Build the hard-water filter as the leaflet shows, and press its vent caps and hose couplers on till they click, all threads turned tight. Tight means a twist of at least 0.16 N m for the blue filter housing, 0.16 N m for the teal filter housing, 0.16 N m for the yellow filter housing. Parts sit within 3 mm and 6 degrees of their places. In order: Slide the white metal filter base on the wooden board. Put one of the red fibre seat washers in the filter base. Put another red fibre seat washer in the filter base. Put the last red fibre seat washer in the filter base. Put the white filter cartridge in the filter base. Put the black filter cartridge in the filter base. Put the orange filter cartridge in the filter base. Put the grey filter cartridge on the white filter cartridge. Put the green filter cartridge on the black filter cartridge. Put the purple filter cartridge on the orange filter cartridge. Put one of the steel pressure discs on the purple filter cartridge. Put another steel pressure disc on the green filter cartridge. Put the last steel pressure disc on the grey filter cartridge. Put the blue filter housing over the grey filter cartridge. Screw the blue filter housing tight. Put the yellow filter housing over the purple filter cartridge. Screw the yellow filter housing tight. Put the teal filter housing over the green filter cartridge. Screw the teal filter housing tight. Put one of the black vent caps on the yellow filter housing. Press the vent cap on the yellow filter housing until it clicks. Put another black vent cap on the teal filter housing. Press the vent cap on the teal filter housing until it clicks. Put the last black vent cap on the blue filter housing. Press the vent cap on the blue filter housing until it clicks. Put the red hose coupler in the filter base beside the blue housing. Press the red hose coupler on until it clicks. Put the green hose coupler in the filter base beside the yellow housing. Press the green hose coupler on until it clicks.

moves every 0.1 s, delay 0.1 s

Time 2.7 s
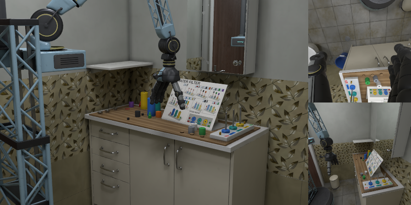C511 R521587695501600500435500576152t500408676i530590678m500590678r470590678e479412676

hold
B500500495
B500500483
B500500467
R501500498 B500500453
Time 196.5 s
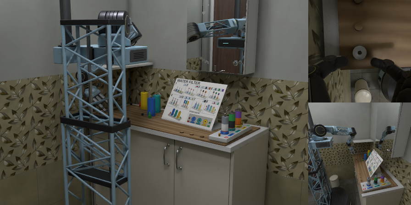C511 R403640895531591527571497430048t500463658i530624657m500535660r470624657e465509833

R507519505
R504515503
R502509502501500501500
R501505501
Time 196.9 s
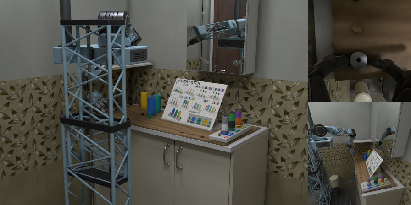C511 R406648897531591527571496430048t500463658i530624657m500535660r470624657e464514832

hold
hold
R501502499501500500500t500503500m500496500
R501503499501500499500t500506500m500493500
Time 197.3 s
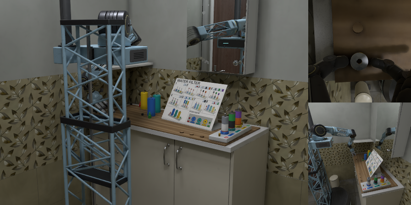C511 R406648898531591527571497430048t500463658i530624657m500535660r470626656e464515832

Rt500510500m500490500
Rt500507500m500490500
Rt500502500m500499500
Rt500501499i500498502m500496498r500497503
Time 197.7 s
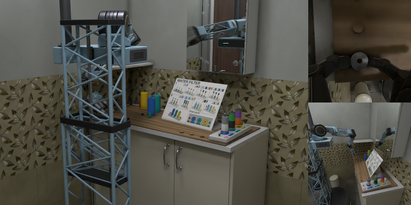C511 R406649898532591527571496430035t500469658i530624657m500527661r470626656e463515832

Rt500505498i500494505m500492495r500493506
Rt500507497i500493506m500488494
Ri500492506r500493506
Rt500508498i500492506m500488496r500493506
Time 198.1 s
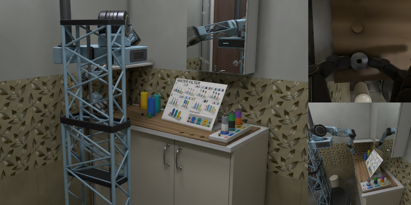C511 R407649897532591527571496429034t500469657i530619662m500526659r470625657e463515832

Ri500492506r500493506
Ri500492505
R501501500i500492505r500493506
R502496497i500492505
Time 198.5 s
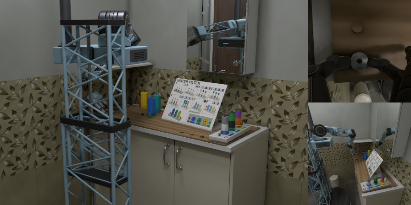C511 R407649897532591526571495429033t500470657i530609669m500526660r470624657e463515832

R504490492502499501500i500492505r500493506
R513485485502498501500i500492504r500492506
R524482478501497500500t500505499i500493503m500492497r500492506e535479498
R534481472500496500500t500504499i500495502m500493498r500492506
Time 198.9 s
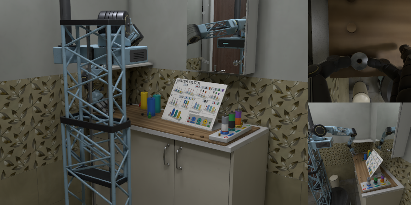C511 R410644893531591529572497431033t500470657i530599674m500526660r470616664e468511833

R540483469499495500500t500505498i500496502m500491496r500492505
R542485467499494500500t500506498i500498501m500490496r500492505
R542487467499495500500t500507497m500489495r500492505
R543489467499495500500t500508497m500488494r500492505
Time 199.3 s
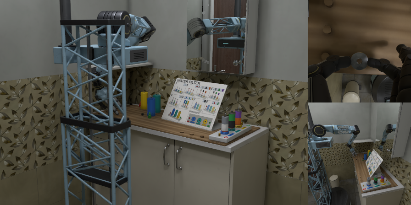C511 R426637880528591531578497437033t500470658i530595676m500526660r470606671e487500830

R545490467499495500500r500493504
R545491467499495500500t500508497m500487494r500496502e543482482
R545490468499495500500m500487495e542482480
R544491468499495500500t500508498m500488496r500498500e541483478
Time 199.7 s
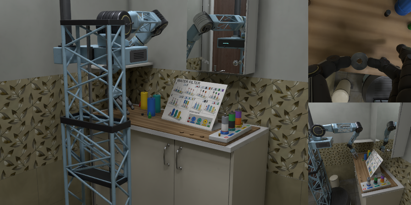C511 R445633866526591533582497443033t500470657i530595676m500526660r470599675e505490824

R544491468500495500500t500507498m500490496r500498501
R544492467500495499500t500504499i500499500m500493498r500497501
R544492467500495499500m500493498r500497501
R544492467499494500500i500501500m500493497
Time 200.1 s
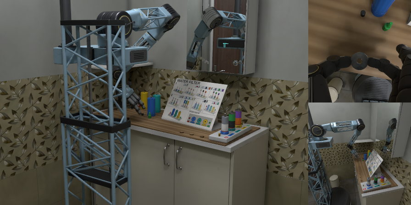C511 R464630852524591535586497450033t500470658i530594676m500527660r470596676e522482814

R544492467499494500500m500492497e537481468
R544492467499495500500t500505498m500491496e537483465
R544493467500495500500t500506498m500489495e534482464
R544492468500495500500m500488495e532480462
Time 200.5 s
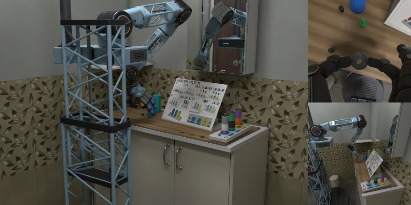C511 R482626838520591536590497457033t500470658i530595676m500527660r470594676e538474800

R544491467500495500500t500507497i500499500m500487494
R544492467499495500500t500508497m500486494
R544492467499495500500
R544492467500494500500
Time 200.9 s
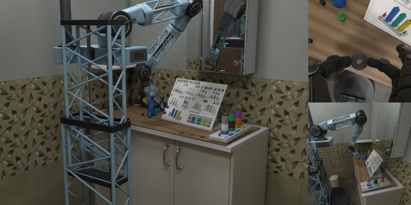C511 R501623824518591537593496465033t500470658i530594676m500526660r470594676e551466783

R543492467500494500500
R544492467500495500500
R544492468500495500500
R544491468500495500500
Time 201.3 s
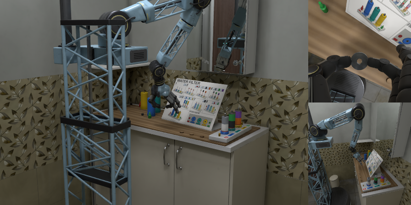C511 R520619810514591539596496473033t500470658i530594676m500526660r470594676e560457763

R544491467500495500500
R544492467500495500500
R543492467500494500500
R543492467500494500500
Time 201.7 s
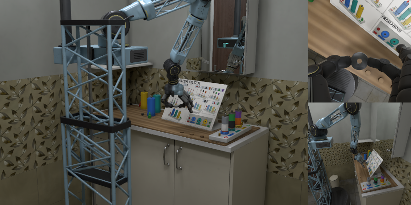C511 R538616796511591540598496480033t500470658i530594676m500526660r470594676e566448741

R545491467500495500500
R544492467500495500500
R544492468500495500500
R543492468500494500500
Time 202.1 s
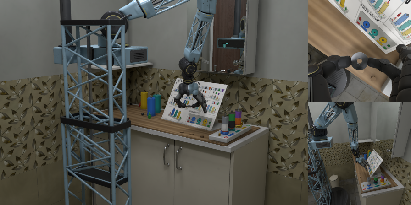C511 R557612782508591540599496489033t500470658i530594676m500526660r470594676e567442719

R544492468500494500500
R544492467500495500500
R544492467500495500500
R544494467500494500500
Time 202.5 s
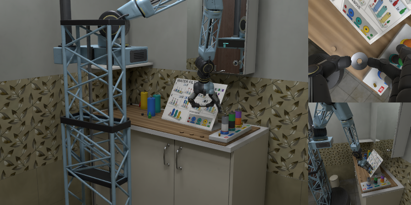C511 R575609768504591540600496497033t500470658i530594676m500526660r470594676e566439698

R544496467500495500500
R543499469501495500500
R540502471501495499500
R532506477500496499500
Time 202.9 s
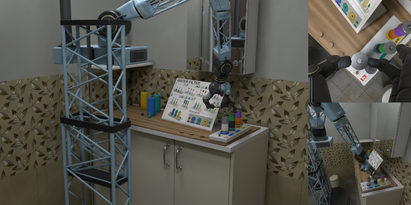C511 R593608754501591541600497505033t500470658i530594676m500526660r470594676e564443678

R522508485500498500500
R511506493500499500500t500507498m500488495
Rt500504499m500492497
R500500500m500494497
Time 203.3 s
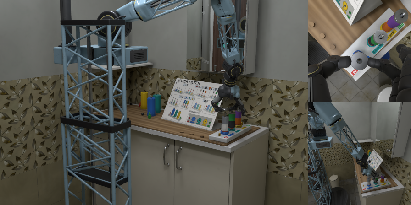C511 R602610748499591541600497509033t500470658i530594676m500526660r470594676e564450670

hold
Rm500493497r500501500
Ri500501500
R499503500
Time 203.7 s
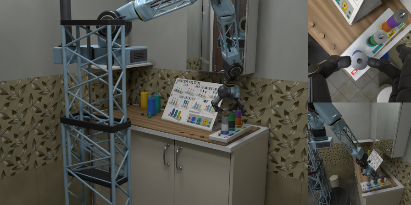C511 R602611749500591541600496509034t500470658i530594676m500527660r470595676e564450670

R499510501
R500515501
R500515501
R499513500
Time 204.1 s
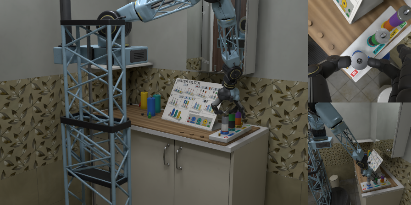C511 R602615749500591541600496509034t500470658i530595676m500527660r470595676e566453671

R499511500
R500508500
R500504500
hold
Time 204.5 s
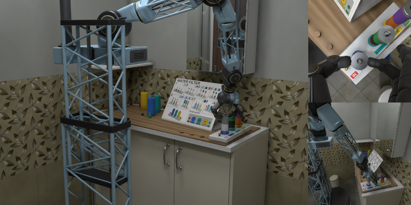C511 R601619749500591541600496509034t500470658i530595676m500527660r470595676e567457671

hold
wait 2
R500500500t500502500m500496499
R500501500t500501500m500499500
Rt500499500m500501500
